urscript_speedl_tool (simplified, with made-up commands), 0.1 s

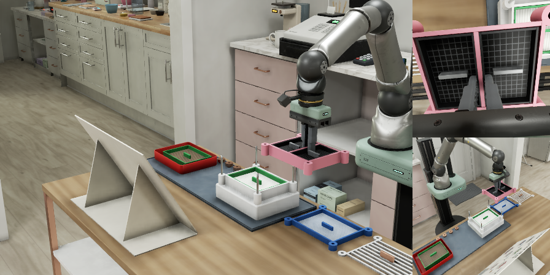R 264 556 1506, 0 100 0, -56 -1 83, 10. Base. Camera 771, -1 33 94, 100 2 0

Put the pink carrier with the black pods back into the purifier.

speedl(in_tool([0.057, 0.233, -0.023, 0.00, 0.00, 0.00]), a=5)
rq_move(255)
set_base([0.000, 0.000, 0.00])
